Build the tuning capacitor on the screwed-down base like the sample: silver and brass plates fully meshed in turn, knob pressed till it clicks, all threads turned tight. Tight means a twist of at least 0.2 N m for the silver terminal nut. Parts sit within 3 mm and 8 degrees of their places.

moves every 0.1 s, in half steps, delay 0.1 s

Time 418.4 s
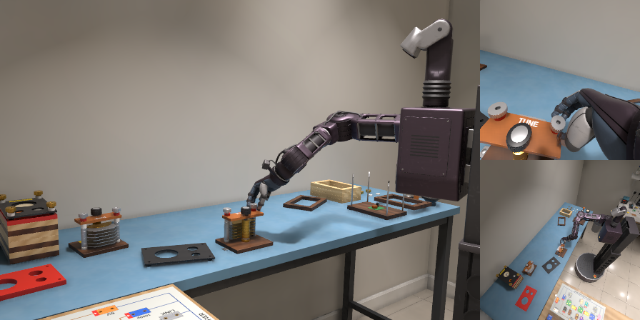C509 R509586587462591482456500590019t500525601i522554605m504558605r492535548l482535543e583524617

R499500503499426498500t511490503i498512499m501507500r500501505l500499503e544482549
R499500503499420498500t508497502i498504500m501500500r500499505l501498503
R498498501500418500500i498499501l501499504e530472529
R497498499500418500500t503501501r500499503
R497498499498442501500
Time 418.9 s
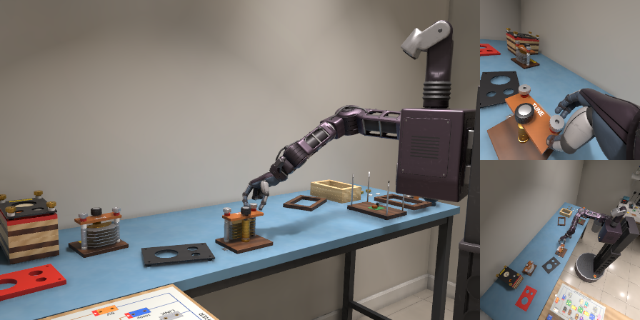C509 R510587587484591462409501541035t511516604i520563605m505563605r492533554l482533549e591518626

R497496499499474503500t501500500
Rr500500501l500500501
hold
Rt500502500i500497500m500498501
Rt500505500i500494500m500496501
Rm500496500
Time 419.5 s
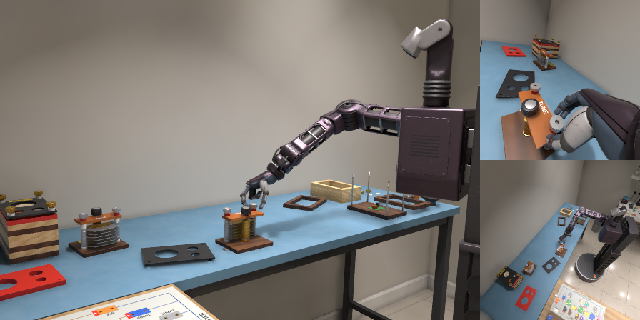C509 R509586587487591460405500530031t512518604i520560606m505562606r492533556l482533550e591516625

R501500497t500504500i500494500m500494500
Rt500504500i500494500m500494500
Rt500504500i500494500m500495500
Rt500504500i500499500m500494500
R501498497t500499500i500500499m500497500
Rt501515496i498490497m500493497r500500499l500500499
